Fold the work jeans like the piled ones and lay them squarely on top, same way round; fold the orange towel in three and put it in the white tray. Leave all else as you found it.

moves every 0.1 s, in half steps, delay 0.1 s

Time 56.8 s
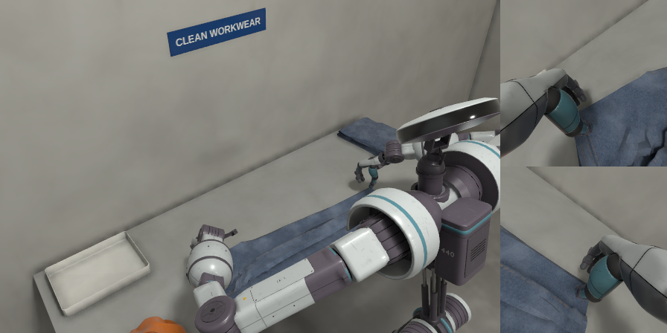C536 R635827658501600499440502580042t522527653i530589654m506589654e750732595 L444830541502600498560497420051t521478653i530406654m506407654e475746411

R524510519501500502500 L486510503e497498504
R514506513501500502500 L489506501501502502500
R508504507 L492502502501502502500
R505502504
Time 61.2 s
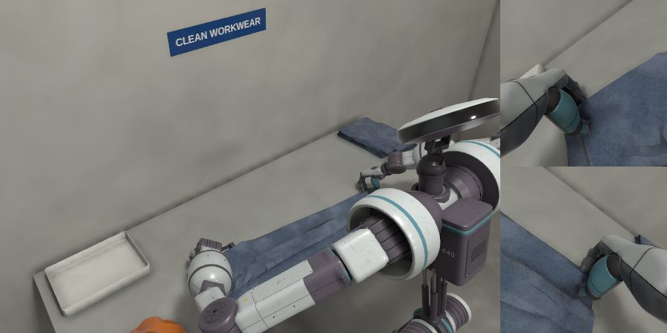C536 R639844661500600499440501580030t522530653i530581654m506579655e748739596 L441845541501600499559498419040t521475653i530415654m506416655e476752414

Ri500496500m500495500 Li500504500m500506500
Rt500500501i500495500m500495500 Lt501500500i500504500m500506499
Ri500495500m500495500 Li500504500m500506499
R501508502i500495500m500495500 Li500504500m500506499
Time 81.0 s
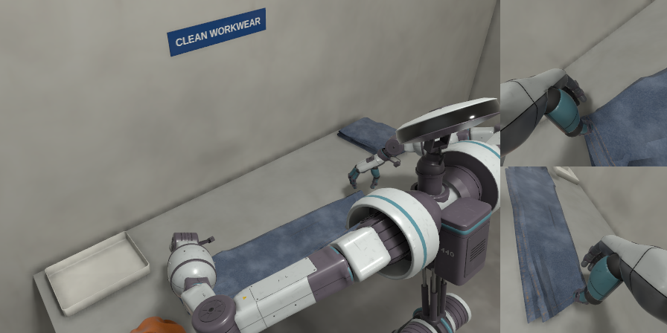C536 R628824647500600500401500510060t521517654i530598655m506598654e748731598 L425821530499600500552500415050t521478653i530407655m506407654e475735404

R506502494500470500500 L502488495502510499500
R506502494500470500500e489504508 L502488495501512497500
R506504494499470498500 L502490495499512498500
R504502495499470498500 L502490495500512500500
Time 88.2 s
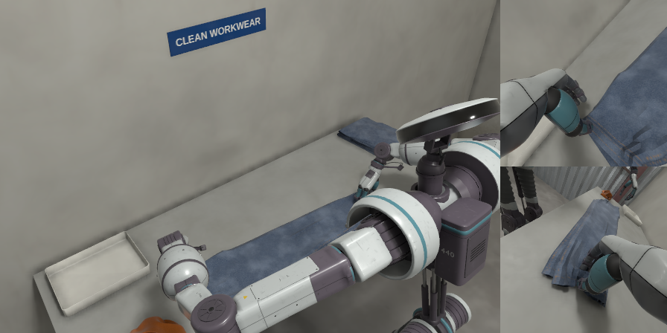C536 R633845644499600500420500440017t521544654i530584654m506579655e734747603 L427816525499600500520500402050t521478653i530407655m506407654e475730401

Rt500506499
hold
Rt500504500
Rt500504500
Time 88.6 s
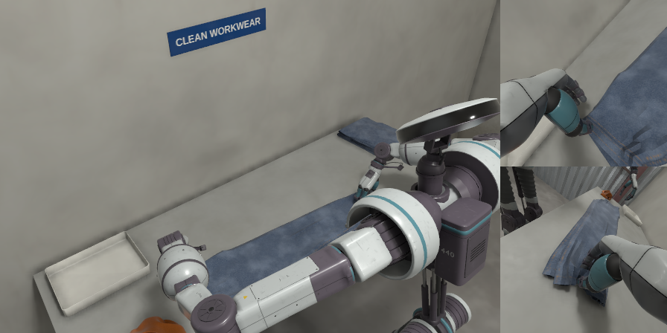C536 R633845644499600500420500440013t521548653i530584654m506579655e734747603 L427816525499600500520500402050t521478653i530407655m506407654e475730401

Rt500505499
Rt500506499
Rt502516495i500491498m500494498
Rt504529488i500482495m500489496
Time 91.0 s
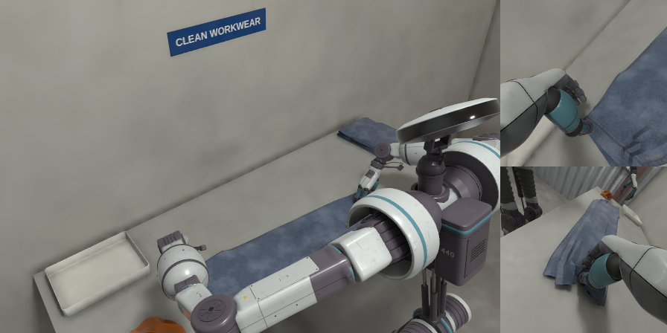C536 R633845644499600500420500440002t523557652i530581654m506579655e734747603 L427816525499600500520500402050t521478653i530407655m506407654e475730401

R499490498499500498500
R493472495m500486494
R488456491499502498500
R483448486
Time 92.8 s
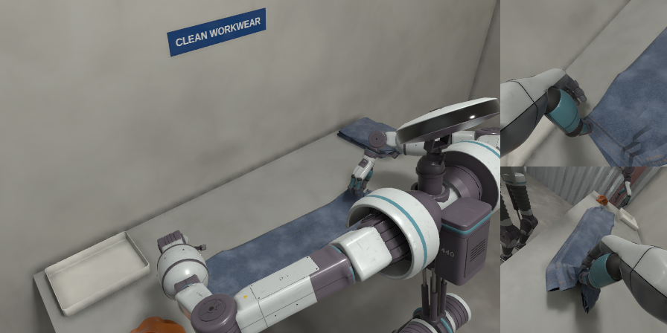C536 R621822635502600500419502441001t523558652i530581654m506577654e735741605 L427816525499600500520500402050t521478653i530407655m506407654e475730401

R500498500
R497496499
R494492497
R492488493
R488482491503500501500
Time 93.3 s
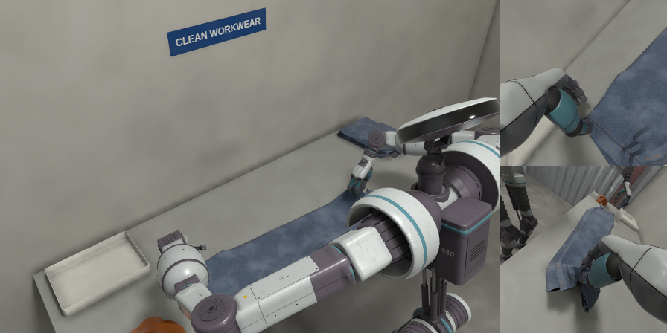C536 R620821635502600500419502441001t523558652i530581654m506577654e735741605 L427816525499600500520500402050t521478653i530407655m506407654e475730401

R486478487e498488505
R482476484
R479472482500498500500
R472470479
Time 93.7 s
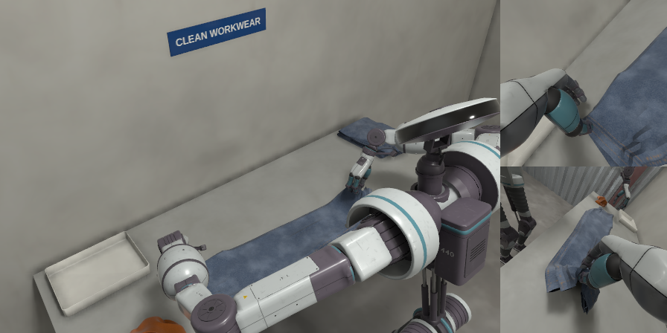C536 R616815632502600502420503441001t524558652i530581654m506577654e734740606 L427816525499600500520500402050t521478653i530407655m506407654e475730401

R470468478502500499500
R463468474
R460466472502500499500
R455466468503500496500
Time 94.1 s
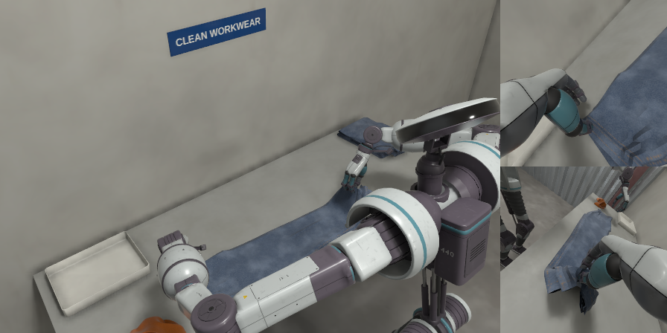C536 R610809628502600503420503441001t524558652i530581654m506577654e732740608 L427816525499600500520500402050t521478653i530407655m506407654e475730401

R452466467505500493500
R450468463507500492500
R448470462506500490500e450504525
R446472463508500489500e440504528
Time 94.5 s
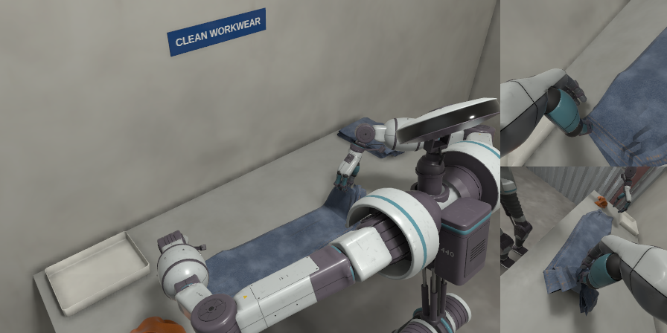C536 R599802620509599507420511441001t524558652i530580654m506577654e722742613 L427816525499600500520500402050t521478653i530407655m506407654e475730401

R444474464509500488500e434506529
R447484461509498488500
R446486463509500488500
R448492462508500489500
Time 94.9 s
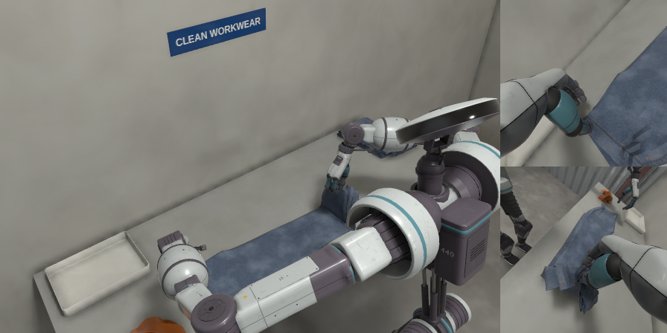C536 R588798612517598513422522442001t524557652i530580654m506577654e708744618 L427816525499600500520500402050t521478653i530407655m506407654e475730401

R446500463508500489500 L500500500
R446510463508500489500
R445518462508500489500
R445522462509500491500
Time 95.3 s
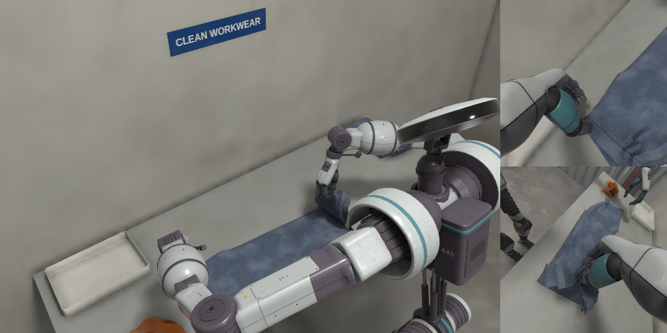C536 R578799606524595518423530443001t524557652i530580654m506576654e696746621 L427816525499600500520500402050t521478653i530407655m506407654e475730401

R446528463510500490500
R447530465510500490500e419514505
R449534464509500491500e421512502
R451534465507500492500
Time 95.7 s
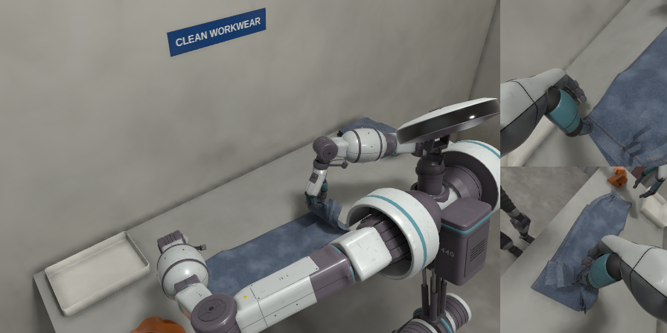C536 R566806598532591524426540446000t524557652i530580654m506576654e675751623 L427816525499600500520500402050t521478653i530407655m506407654e475730401

R454536466507500492500
R458540468507498492500
R460542469507498492500
R461546471505500493500
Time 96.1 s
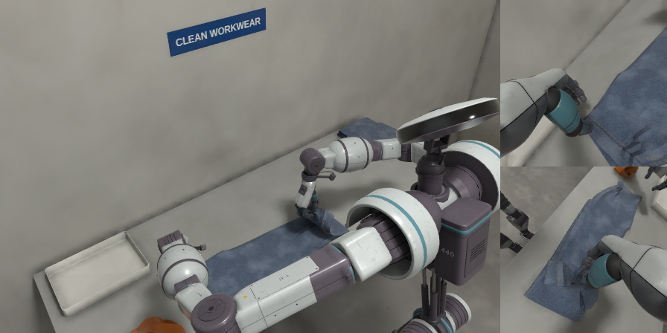C536 R557814591538588529430548447000t524557652i530580654m506576654e660755621 L427816525499600500520500402050t521478653i530407655m506407654e475730401

R461548471505500493500
R464550472506500494500
R466550475506500494500
R471548480504500495500
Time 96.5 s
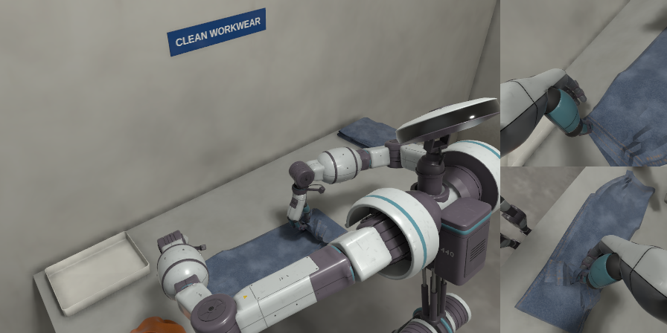C536 R550825586543584532432554450000t524557652i530580654m506576654e649760617 L427816525499600500520500402050t521478653i530407655m506407654e475730401

R476544481504500498500
R480540484504498498500
R482536484
R484530488502500499500
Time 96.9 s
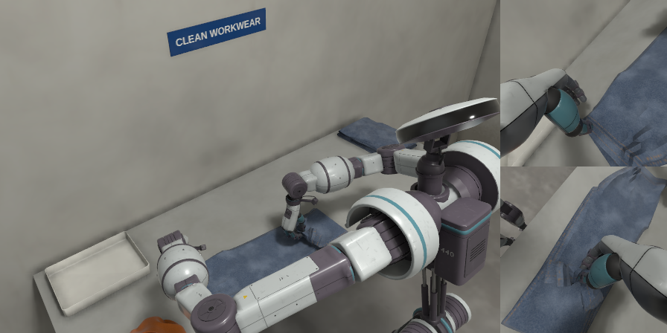C536 R545833582545583534434556450000t524557652i530580654m506576654e642764614 L427816525499600500520500402050t521478653i530407655m506407654e475730401

R488526491502500499500
R490520494502500499500
R493516495e489500497
R495510496
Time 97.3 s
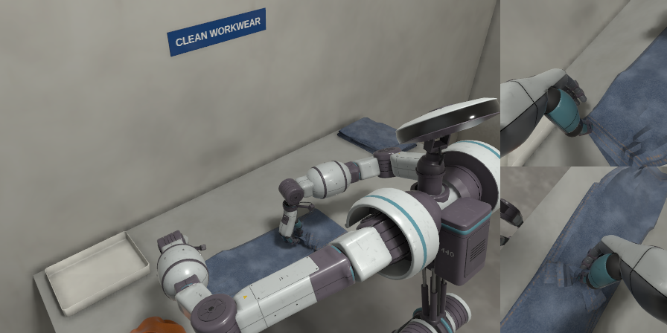C536 R543838581546582534434557451000t524557652i530580654m506576654e639766612 L427816525499600500520500402050t521478653i530407655m506407654e475730401

R496506497
hold
hold
hold
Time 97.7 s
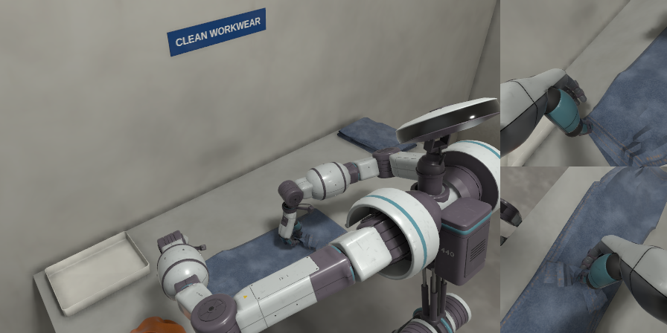C536 R543839580546582534434557451000t524557652i530580654m506576654e639766612 L427816525499600500520500402050t521478653i530407655m506407654e475730401

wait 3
R494498497504500495500
R489496492509500488500
R479494486515500481500
R473492483517500477500
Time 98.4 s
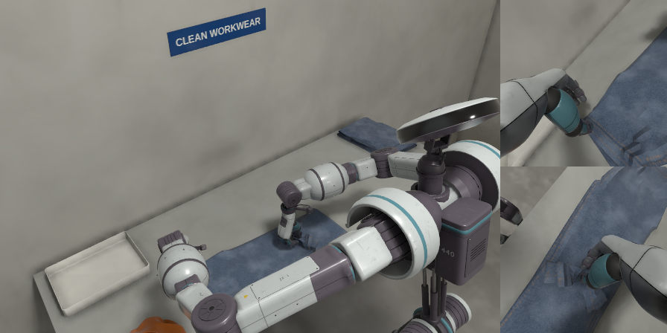C536 R542838580549579537436561453000t524557652i530580654m506576654e635766611 L427816525499600500520500402050t521478653i530407655m506407654e475730401

R472492481518500474500
R474490482520500473500
R478492485516500480500
R484494488513500486500
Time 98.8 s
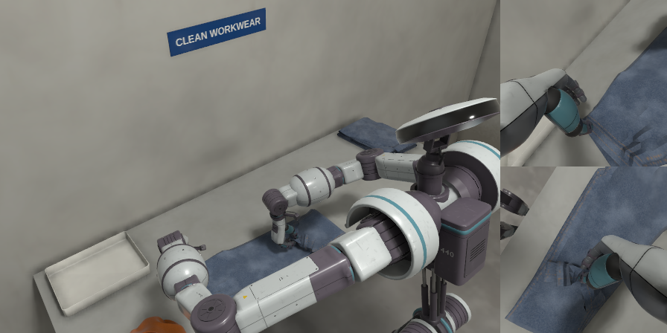C536 R537836576563562547450578463000t524557652i530580654m506576654e615762603 L427816525499600500520500402050t521478653i530407655m506407654e475730401

R493496495507500492500
hold
hold
hold
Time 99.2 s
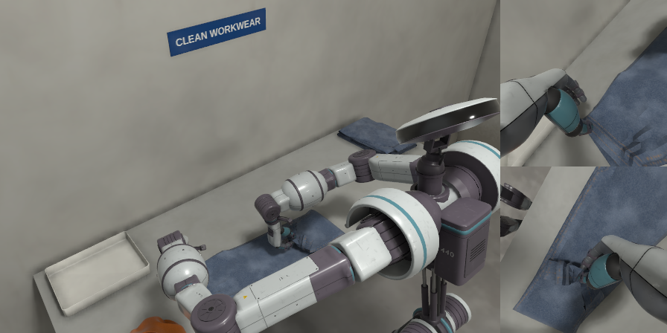C536 R535835576566557549454582466000t524557652i530580654m506576654e611762602 L427816525499600500520500402050t521478653i530407655m506407654e475730401

hold
Rt500515492
Rt496486501
Rt493476503
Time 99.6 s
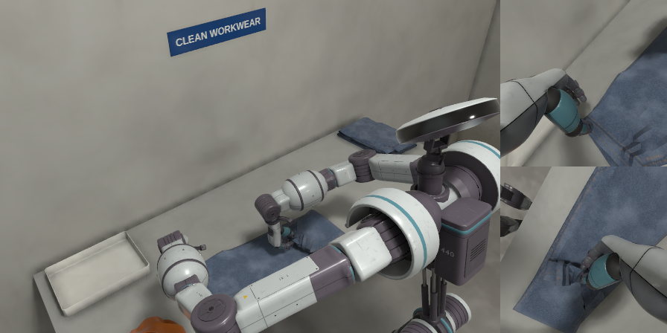C536 R535835576566558549454582466002t523550653i530573652m506572652e611762602 L427816525499600500520500402050t521478653i530407655m506407654e475730401

Rt493473502
Rt494472500
Rt495473499
Rt496478498
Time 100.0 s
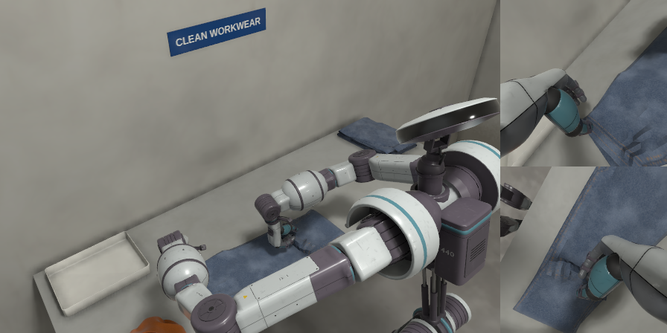C536 R535835576566557549454582466026t514516654i530559646m506565649e611762602 L427816525499600500520500402050t521478653i530407655m506407654e475730401

Rt497486498
hold
hold
Rt500500499
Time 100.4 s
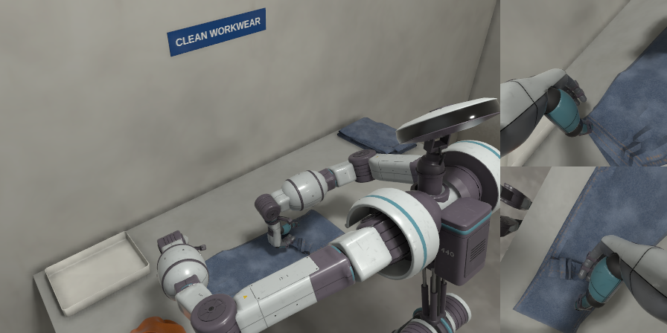C536 R535835576566557549454582466039t512502652i530559646m506565649e611762602 L427816525499600500520500402050t521478653i530407655m506407654e475730401

Rt500501500
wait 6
R500496500498500501500t510518501i500518506m500516504
R500492500497500504500t510514500i500537508m499532505
R501484497493500508500t507507500m500527504
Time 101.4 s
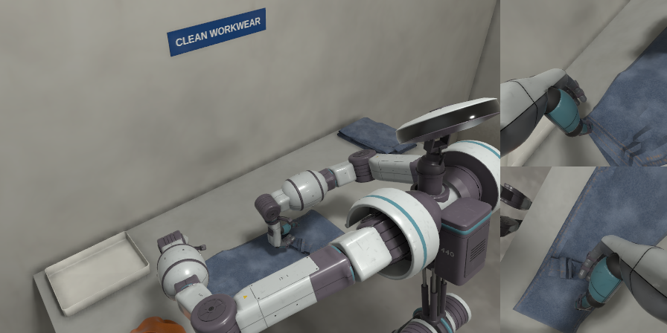C536 R535835575565558549454582465039t514507653i530564648m506568650e611762602 L427816525499600500520500402050t521478653i530407655m506407654e475730401

R503476496492500514500t502495500i500528502m500524502
R504466495487500518500t501490500i500518500m500518500
R504462495483500523500t500489500i500515500m500516500
R506466494479500525500t500492500i500509500m500510500
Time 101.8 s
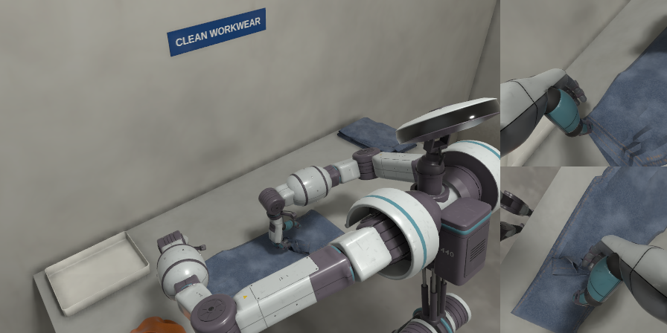C536 R535829574558568544445573459077t521509653i530607655m506606654e620761607 L427816525499600500520500402050t521478653i530407655m506407654e475730401

R511472494479500528500
R515484494477500529500e580512525
R518492495477500529500
R521498497477500529500
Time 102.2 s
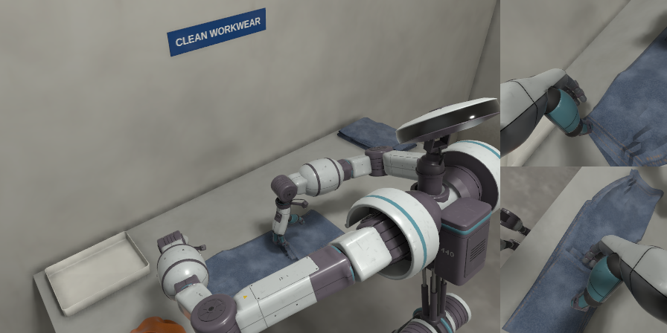C536 R536825572542585532432553449090t521503653i530613655m506613654e636764612 L427816525499600500520500402050t521478653i530407655m506407654e475730401

R528502496477502529500
R531502499477502529500
R532502501478500530500
R530504502478500530500
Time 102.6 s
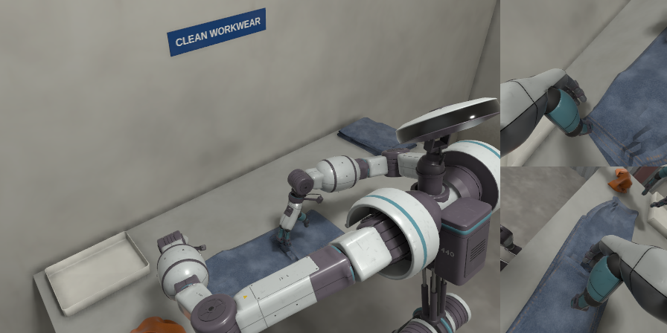C536 R541825571523596518423529443090t521503653i530613655m506613654e656769613 L427816525499600500520500402050t521478653i530407655m506407654e475730401

R528506501477500529500
R523510501475500530500
R519514501477500529500
R514526501479500528500
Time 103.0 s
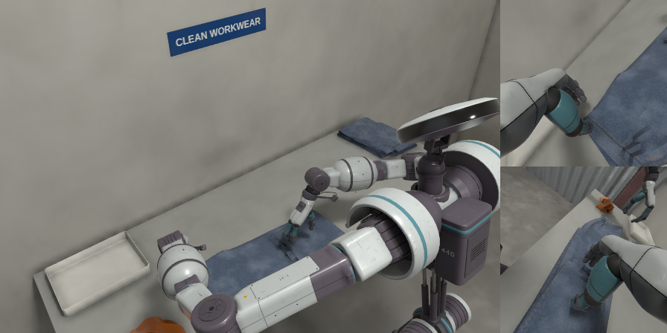C536 R545826571504600504420506441090t521503653i530613655m506613654e671773612 L427816525499600500520500402050t521478653i530407655m506407654e475730401

R510534501480500527500
R506538503485500522500
R505534504488500516500
R503524501491500512500e521512489
